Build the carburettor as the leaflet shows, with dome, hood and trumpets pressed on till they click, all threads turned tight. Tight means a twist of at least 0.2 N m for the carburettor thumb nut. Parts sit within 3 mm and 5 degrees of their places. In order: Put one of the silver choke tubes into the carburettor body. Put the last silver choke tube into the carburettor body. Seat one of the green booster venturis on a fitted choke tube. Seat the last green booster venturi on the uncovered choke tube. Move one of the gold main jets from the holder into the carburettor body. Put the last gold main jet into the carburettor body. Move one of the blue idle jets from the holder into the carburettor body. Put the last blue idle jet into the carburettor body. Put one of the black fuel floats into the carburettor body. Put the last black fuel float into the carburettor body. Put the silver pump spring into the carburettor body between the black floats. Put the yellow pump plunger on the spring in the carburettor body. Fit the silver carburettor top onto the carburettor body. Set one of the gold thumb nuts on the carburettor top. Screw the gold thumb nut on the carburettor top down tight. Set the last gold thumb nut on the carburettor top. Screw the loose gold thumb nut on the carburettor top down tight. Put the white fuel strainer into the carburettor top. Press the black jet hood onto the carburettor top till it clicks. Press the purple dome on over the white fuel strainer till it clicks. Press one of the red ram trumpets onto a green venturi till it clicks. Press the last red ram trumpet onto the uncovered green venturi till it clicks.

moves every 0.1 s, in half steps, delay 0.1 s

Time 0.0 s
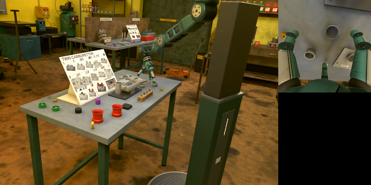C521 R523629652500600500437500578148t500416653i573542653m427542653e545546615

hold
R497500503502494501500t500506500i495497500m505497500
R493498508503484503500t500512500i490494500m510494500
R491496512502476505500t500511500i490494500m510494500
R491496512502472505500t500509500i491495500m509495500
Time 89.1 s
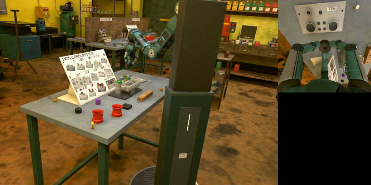C521 R492600677500600500528500404030t500477652i521512652m479512652e534566611

B440505420
B442505423
B446505430
B452504439
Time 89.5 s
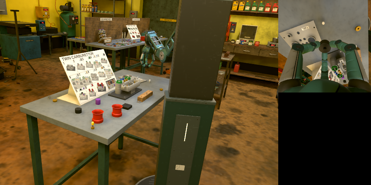C521 R524600666500600500505500400030t500477652i521512652m479512652e550566592

R497502503 B459503449
R497502503 B467502460
R497502503 B476502470
B486502482
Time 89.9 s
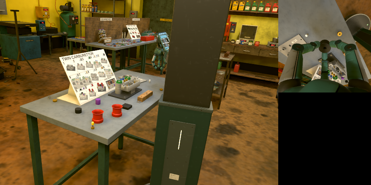C521 R544600654500600501489501401030t500477652i521512652m479512652e558566577

R499502504 B494501496
B495501512
B490501528
R496500499 B484501545
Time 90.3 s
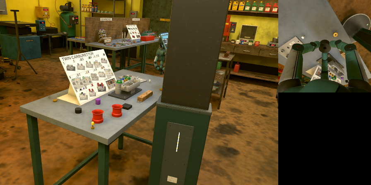C521 R544600650500600500488500401030t500477652i521512652m479512652e556566571

B478500561
R495496492 B475500572
R496498494 B474499576
B476499573
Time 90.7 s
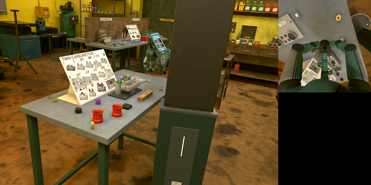C521 R523600638500600500501500400030t500477652i521512652m479512652e546566563

B479500563
R504502506 B484500548
B490500531
R503500503
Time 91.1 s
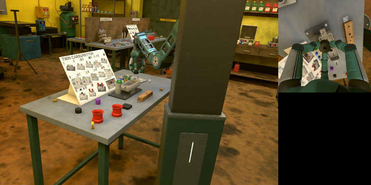C521 R499600620500600501518501402030t500477652i521512652m479512652e535566550

R505500504
hold
hold
hold
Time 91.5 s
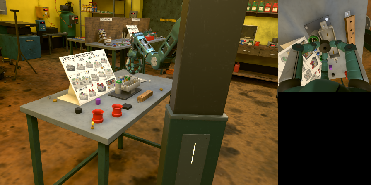C521 R496600618500600500521500402030t500477652i521512652m479512652e533566549

hold
hold
hold
hold
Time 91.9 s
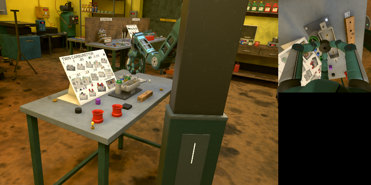C521 R496600618500600500520500402030t500477652i521512652m479512652e534566549

R501518496
R503534491500502500500
R504542489
R503538492500502500500
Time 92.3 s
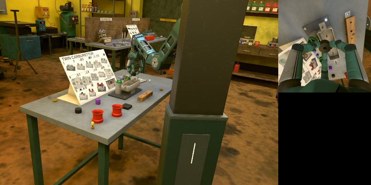C521 R497604617500600500519500402030t500477652i521512652m479512652e535568546

R501524496
hold
hold
R500500500
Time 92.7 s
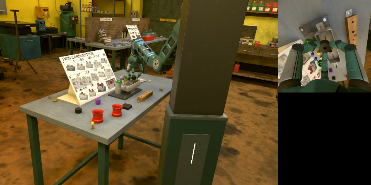C521 R497609616500600500519500402030t500477652i521512652m479512652e535568545

R502500501
R509500503
R517500506
R515500505
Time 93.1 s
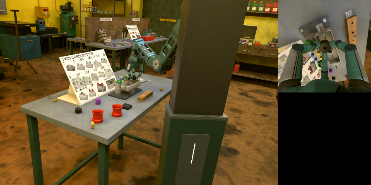C521 R499609617500600500519500402030t500477652i521512652m479512652e536568546

hold
hold
hold
R499508497
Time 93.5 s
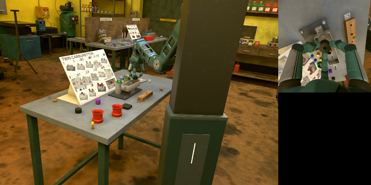C521 R500609617500600500519500402030t500477652i521512652m479512652e537569546

R499518497
R501522498
R500518500
R499514502
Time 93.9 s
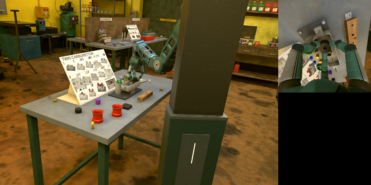C521 R499612617500600500519500402030t500477652i521512652m479512652e537569545

R499510502
R500506500t500506498i490493495
hold
hold
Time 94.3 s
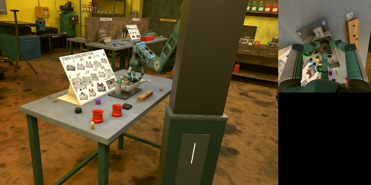C521 R499614617500600500519500402030t500477652i521512652m479512652e537569545

hold
Rt500503499i495497498m505497498
R500498500t500501500i500500501m501500500
Rt500499500i501500500m499500500
Rt500498500i501501500m499501500
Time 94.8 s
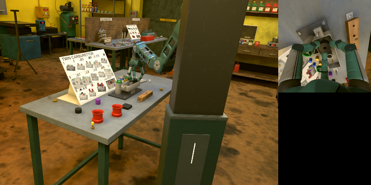C521 R499614617500600500519500402032t500476652i522513653m479512652e537569545

Rt500498499i501501499m498501499
Rt500497500i502501500m498501500
Rt500491500i507504500m493504500
Rt500489501i510505501m491505501
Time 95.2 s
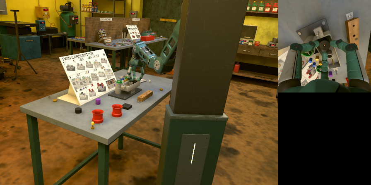C521 R499614617500600500519500402040t500471652i525514652m475514652e537569545

Ri508505500m492505500
Rm495503500
Rt500498500
hold
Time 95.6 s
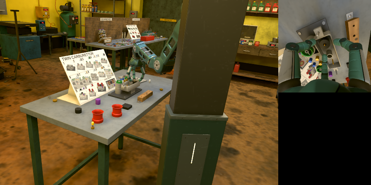C521 R499614617500600500519500402058t500462653i532519652m467519652e537569545

R497490497
R490474488
R475466470500496500500
R455470441500492500500
R441478423500490500500
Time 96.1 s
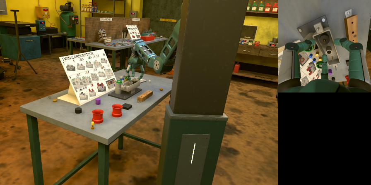C521 R497609614500600500520500402059t500462653i533519652m467519652e536569544

R433486414500488500500
R430490411500488500500
R432492411498488499500
R432496413498488499500
